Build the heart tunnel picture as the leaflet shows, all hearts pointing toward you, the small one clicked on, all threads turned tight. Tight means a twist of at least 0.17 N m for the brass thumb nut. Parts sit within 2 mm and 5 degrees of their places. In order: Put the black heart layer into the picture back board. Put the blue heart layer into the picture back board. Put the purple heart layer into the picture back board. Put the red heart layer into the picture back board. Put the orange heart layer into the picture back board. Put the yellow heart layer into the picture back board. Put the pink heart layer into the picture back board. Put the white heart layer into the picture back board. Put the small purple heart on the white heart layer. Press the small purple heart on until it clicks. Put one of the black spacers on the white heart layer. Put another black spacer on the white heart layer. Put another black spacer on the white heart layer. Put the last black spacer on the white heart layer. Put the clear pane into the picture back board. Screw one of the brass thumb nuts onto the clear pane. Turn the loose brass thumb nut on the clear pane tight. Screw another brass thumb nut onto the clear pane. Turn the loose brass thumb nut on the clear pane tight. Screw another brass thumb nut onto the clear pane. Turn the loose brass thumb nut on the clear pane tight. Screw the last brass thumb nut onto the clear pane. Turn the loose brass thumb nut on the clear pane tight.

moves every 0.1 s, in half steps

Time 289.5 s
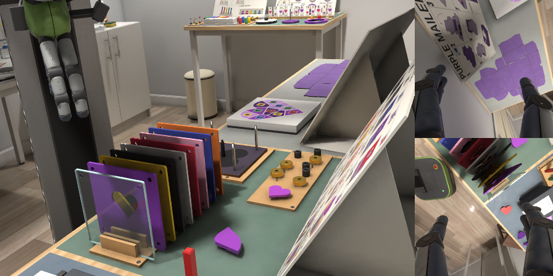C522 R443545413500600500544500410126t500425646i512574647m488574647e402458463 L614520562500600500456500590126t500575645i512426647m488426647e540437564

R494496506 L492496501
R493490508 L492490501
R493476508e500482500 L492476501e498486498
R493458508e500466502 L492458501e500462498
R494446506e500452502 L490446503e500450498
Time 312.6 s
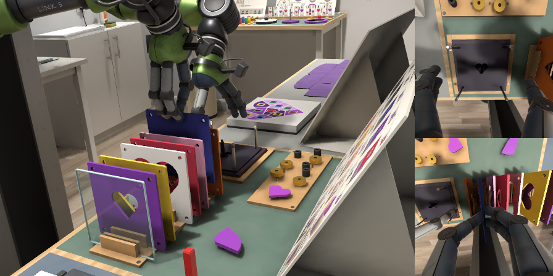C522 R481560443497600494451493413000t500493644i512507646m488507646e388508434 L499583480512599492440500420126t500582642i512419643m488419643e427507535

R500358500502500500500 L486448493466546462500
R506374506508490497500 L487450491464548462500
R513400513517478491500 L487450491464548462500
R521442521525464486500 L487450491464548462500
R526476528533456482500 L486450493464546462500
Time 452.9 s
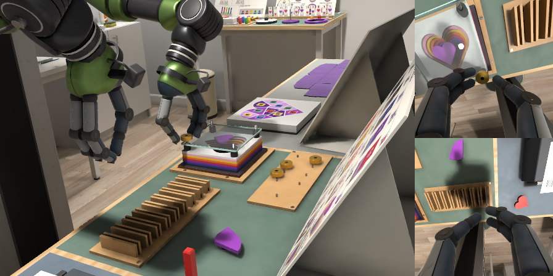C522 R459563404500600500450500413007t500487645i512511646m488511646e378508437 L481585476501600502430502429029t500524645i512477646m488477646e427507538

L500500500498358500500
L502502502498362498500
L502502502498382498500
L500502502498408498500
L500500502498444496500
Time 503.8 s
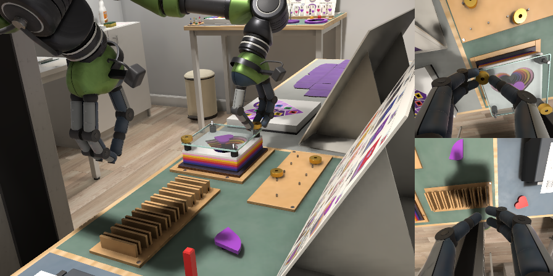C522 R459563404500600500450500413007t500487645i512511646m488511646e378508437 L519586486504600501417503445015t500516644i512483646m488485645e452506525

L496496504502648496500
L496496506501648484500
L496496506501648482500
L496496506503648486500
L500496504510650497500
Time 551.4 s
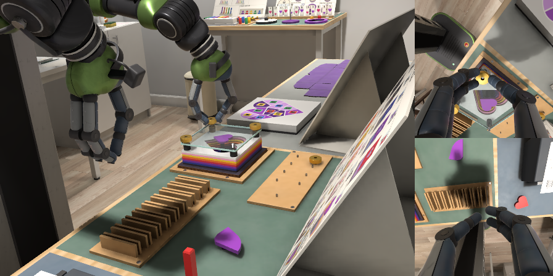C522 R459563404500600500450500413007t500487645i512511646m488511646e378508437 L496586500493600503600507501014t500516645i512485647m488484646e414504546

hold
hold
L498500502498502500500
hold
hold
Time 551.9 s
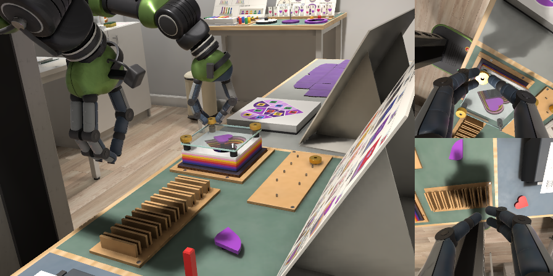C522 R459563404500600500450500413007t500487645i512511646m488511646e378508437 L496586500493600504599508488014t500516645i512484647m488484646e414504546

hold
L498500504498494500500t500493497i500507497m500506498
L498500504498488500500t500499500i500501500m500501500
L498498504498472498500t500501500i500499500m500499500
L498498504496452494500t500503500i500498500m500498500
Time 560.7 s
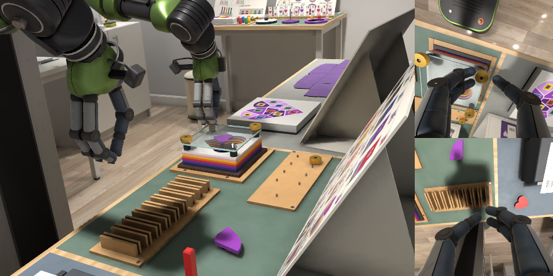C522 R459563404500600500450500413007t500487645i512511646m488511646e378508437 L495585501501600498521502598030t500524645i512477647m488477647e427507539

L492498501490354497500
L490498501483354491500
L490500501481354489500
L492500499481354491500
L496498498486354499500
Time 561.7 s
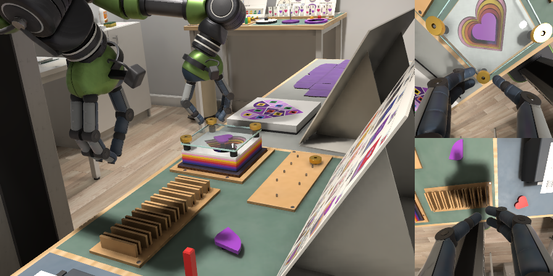C522 R459563404500600500450500413007t500487645i512511646m488511646e378508437 L495585500505600501406505466030t500524645i512477647m488477647e429508533

L498500500498354506500
L498500500498354502500
L500500500498354500500
L500500500500354498500
L502500500502354500500
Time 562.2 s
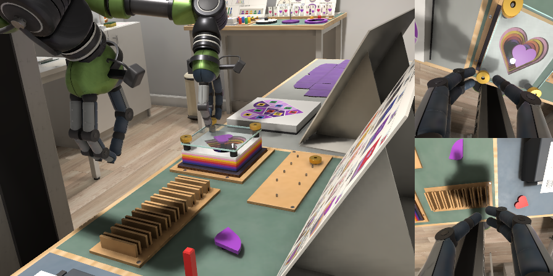C522 R459563404500600500450500413007t500487645i512511646m488511646e378508437 L495586500499600503484503401030t500524645i512477647m488477647e417506535

L502502502504358500500
L502502502506378502500
L502500502506406502500
L502498500504442500500
hold
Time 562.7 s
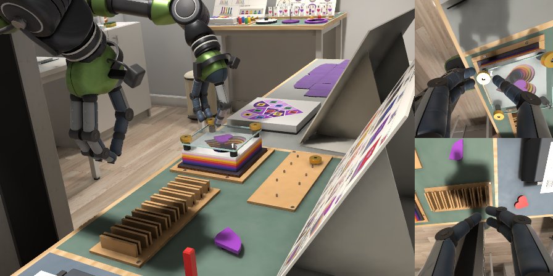C522 R459563404500600500450500413007t500487645i512511646m488511646e378508437 L495586500493600504561507421030t500524645i512477647m488477647e411504540

hold
hold
L498500502502500500500
hold
hold
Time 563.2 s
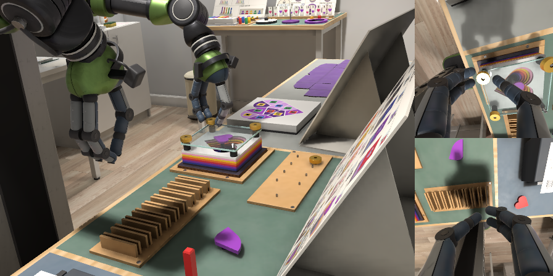C522 R459563404500600500450500413007t500487645i512511646m488511646e378508437 L495586500494600505565508424030t500524645i512477647m488477647e410504541

hold
Lt500492500i500509500m500509500
L498500502500504500500t500488500i500512500m500512500
L498500502496524498500t500498499i500502499m500502499
L496500502494550496500t500494497i500504498m500505497
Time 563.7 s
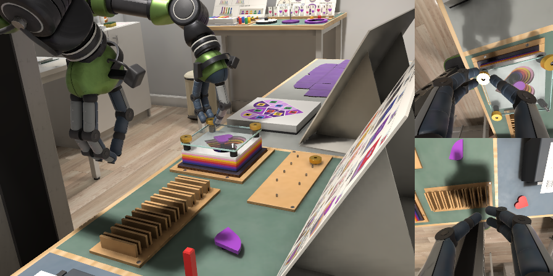C522 R459563404500600500450500413007t500487645i512511646m488511646e378508437 L495586500494600505559507420019t500519645i512483647m488483647e411504540

L496500500492588493500t500488495i500507497m500509496
L494498500492618493500t500484494i500511496m500511496
L494496500494638496500i500509497
L494496500496644498500i500509497
L494496500498646502500
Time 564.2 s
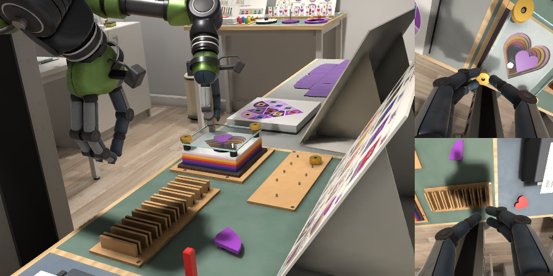C522 R459563404500600500450500413007t500487645i512511646m488511646e378508437 L495586500502600503476503403015t500517645i512485646m488485646e416506536

L494498502498646502500i500510496
L494498504500646504500
L494496504500646500500
L494496506503646492500
L492498507501646482500
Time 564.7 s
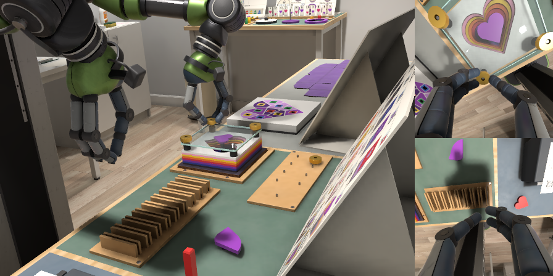C522 R459563404500600500450500413007t500487645i512511646m488511646e378508437 L494586500506600500404506474015t500517645i512485646m488485646e429508533

L492498507501646478500
L493498508503646480500
L497498508507646490500
L502498506512646501500t500488495i500513495m500512496
L504496504517646511500
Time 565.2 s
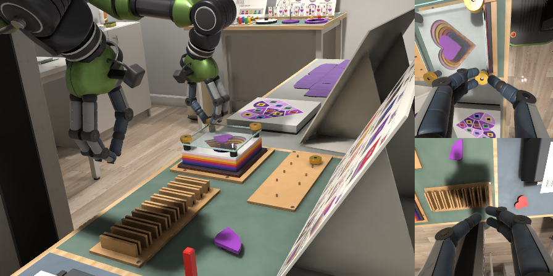C522 R459563404500600500450500413007t500487645i512511646m488511646e378508437 L494586501510599492431513571014t500515644i512483646m488483647e428507535

L506496502521646513500
L504496502517646509500
L504496502512646505500
L502496502506646500500
L502498502502646500500
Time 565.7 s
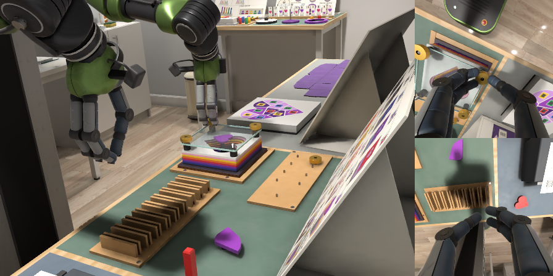C522 R459563404500600500450500413007t500487645i512511646m488511646e378508437 L495586501499600498528502596014t500515644i512484646m488484646e428507538

L502498500500646498500
L502496500500646500500
L500496498500648502500
L500496498500644506500
L500496498499624508500
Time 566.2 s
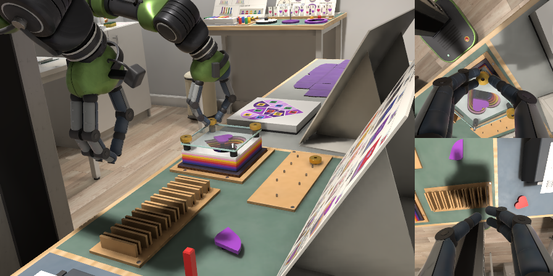C522 R459563404500600500450500413007t500487645i512511646m488511646e378508437 L495586501494600501595505532014t500516644i512485646m488484646e417505546

L500496500499596508500
L498496500498558504500
L498496500498528502500
hold
hold
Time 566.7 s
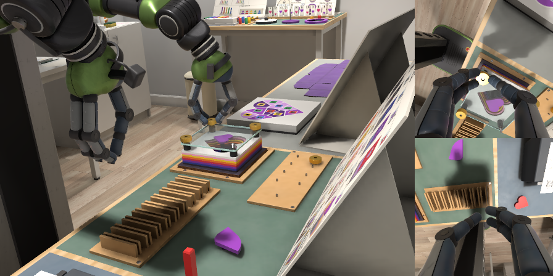C522 R459563404500600500450500413007t500487645i512511646m488511646e378508437 L495586501492600505599509488014t500516644i512485646m488484646e414504546

hold
L498496502498496500500t500491496i500509496m500508497
L498496502498490498500t500497499i500503499m500503499
L498496502498472496500t500501500i500499500m500499500
L498496502497450492500t500502500i500498500m500498500
L498496504495416490500t500503500i500496500m500497500
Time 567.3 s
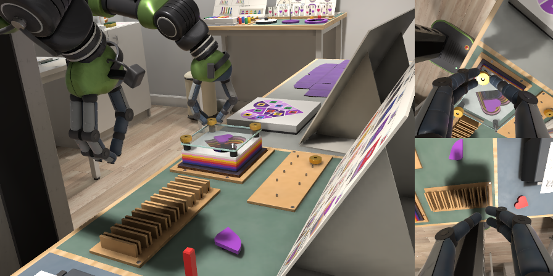C522 R459563404500600500450500413007t500487645i512511646m488511646e378508437 L495586501493600503600507501018t500519645i512484646m488482647e414504547

L498498504495384490500t500503500i500495500m500496500
L500498504499364492500t500503500
L500496502500356494500i500497500m500497500
L498496502502354498500i500498500
L496496500502352500500
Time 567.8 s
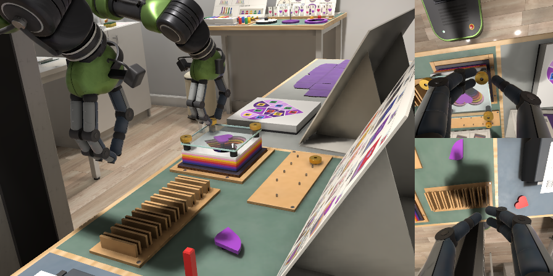C522 R459563404500600500450500413007t500487645i512511646m488511646e378508437 L495586502499600498560502580027t500522645i512479646m488478647e422506543

L496498500502352502500t500501501i500498501m500499500
L494498502500354502500
L492500501490354497500
L492500501483354491500t500501500
L492500501481354489500
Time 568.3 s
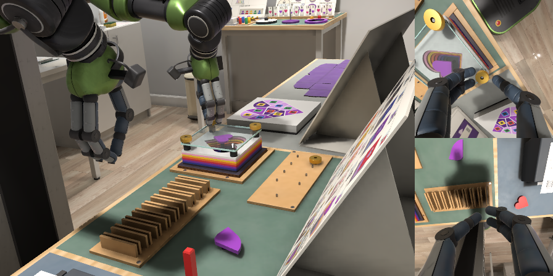C522 R459563404500600500450500413007t500487645i512511646m488511646e378508437 L495586501505600495459507591029t500524646i512477647m488477647e429507535

L492498501483354491500
L494498500488354499500
L498498496491354509500
L500498496497354520500
L504498496500354526500
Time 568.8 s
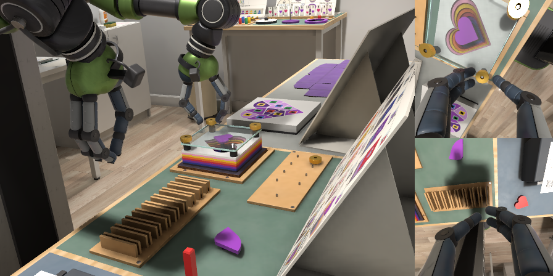C522 R459563404500600500450500413007t500487645i512511646m488511646e378508437 L494586501511599497401511508030t500524645i512477647m488477647e428507534

L502496496501354522500
L500498498499354514500
L498498498498354504500
L498500500498354500500
L498500500498354500500
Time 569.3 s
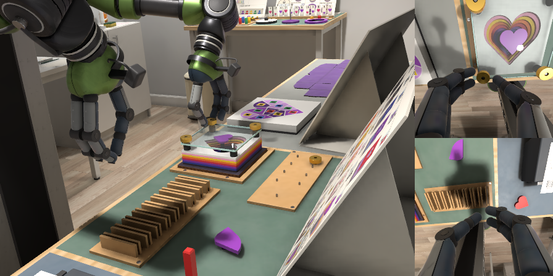C522 R459563404500600500450500413007t500487645i512511646m488511646e378508437 L495586500501600503445503417030t500524645i512477647m488477647e423507534

L500500500500354500500
L502502502502354500500
L504502502504358500500
L502500502506378500500
L502500500508406503500
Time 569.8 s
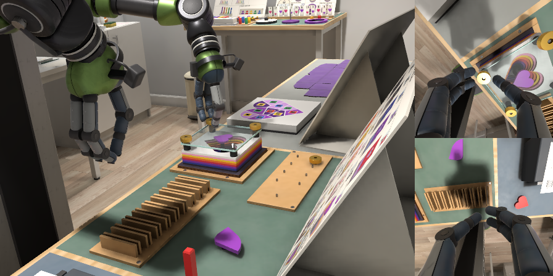C522 R459563404500600500450500413007t500487645i512511646m488511646e378508437 L495586500495600504543505410030t500524645i512477647m488477647e411504538

L502498500506442502500
hold
hold
hold
hold
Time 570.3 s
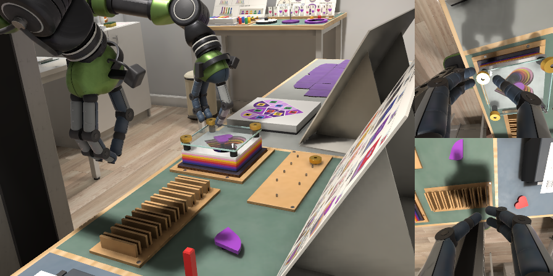C522 R459563404500600500450500413007t500487645i512511646m488511646e378508437 L495586500493600505564508424030t500524645i512477647m488477647e411504540

Lt500496500i500505500m500505500
L496500502500504498500t500488500i500512500m500512500
L496500500498524496500t500493500i500505500m500505500
L496500500495550492500t500496498i500504498m500504498
L494500500492586493500t500491495i500507496m500507496
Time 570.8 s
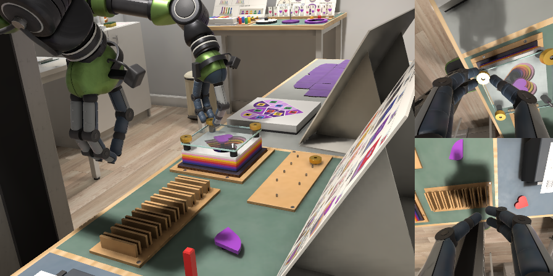C522 R459563404500600500450500413007t500487645i512511646m488511646e378508437 L495586500496600504551506414018t500519645i512484646m488484646e410504540

L494500500492616493500t500485493i500511495m500512495
L496498498494636498500m500510497
L496498500496646498500i500509497
L496498500498648500500
L494496502500646502500i500510497
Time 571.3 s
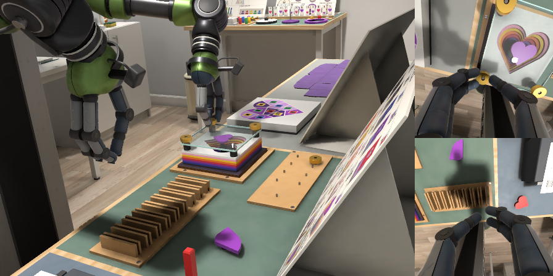C522 R459563404500600500450500413007t500487645i512511646m488511646e378508437 L495586500502600503456503410015t500517644i512484646m488485646e419506535

L496496502500646502500
L496496504502646500500
L494498504503646492500
L494500506501646482500
L494500506501646478500
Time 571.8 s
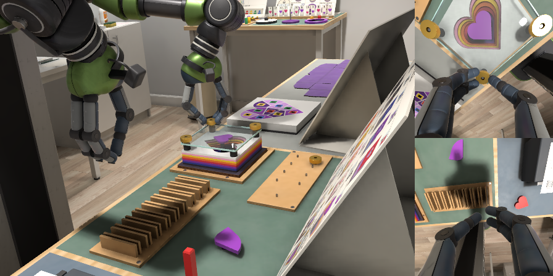C522 R459563404500600500450500413007t500487645i512511646m488511646e378508437 L494586501510599498401510494015t500516644i512484646m488485646e429508534

L496500506503646482500
L498498506509646491500t500489496i500512495m500510496
L500498504514646501500
L502498502517646511500
L504498500521646517500
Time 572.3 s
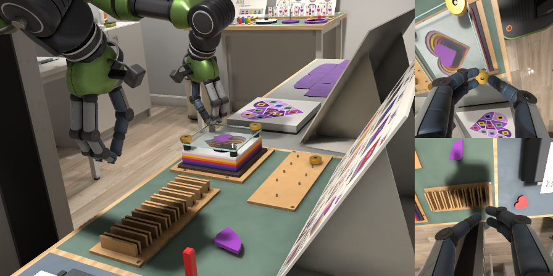C522 R459563404500600500450500413007t500487645i512511646m488511646e378508437 L495586501507600494447509584015t500516644i512483646m488484646e429507535

L504496500517646513500
L502496500512646507500
L500498502504646500500
L500498502502646498500
L500498502500646498500
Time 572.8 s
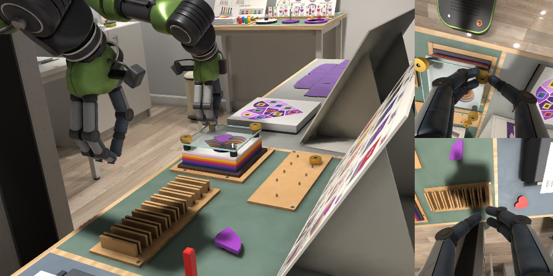C522 R459563404500600500450500413007t500487645i512511646m488511646e378508437 L495586501499600498548502588015t500516644i512484646m488484646e426507540

L500498500500648500500
L500496500500648502500
L498496498500644506500
L498496500499622508500
L498498500499596508500
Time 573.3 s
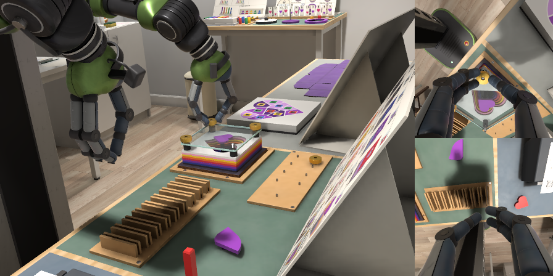C522 R459563404500600500450500413007t500487645i512511646m488511646e378508437 L495586501493600503599507507014t500517644i512486645m488485646e416504546

L498498500500558504500
Li500508497
L498498502498510500500
hold
hold
